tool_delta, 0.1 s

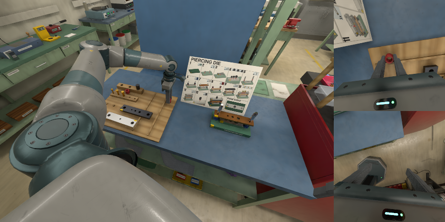R 467 410 17, 0 100 0, 74 0 -67, 128. L 13 597 627, 0 100 0, -33 0 -94, 29. Base. Head 42 48. Camera 643, 0 75 66, 100 0 0

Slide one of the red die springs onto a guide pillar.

R500500500 L528503457500500500471
